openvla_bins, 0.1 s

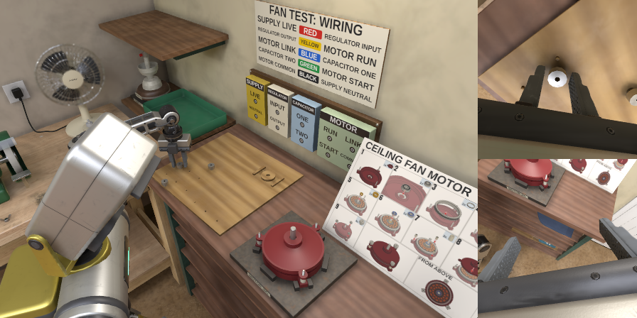R -21 306 543, 57 8 82, 82 -18 -55, 110. L -223 18 1335, 7 80 60, 99 -1 -11, 34. Base. Camera 831, -7 -80 -60

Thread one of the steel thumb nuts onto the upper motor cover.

128 128 128 128 128 128 255 128 128 128 128 128 128 1 128 128 128
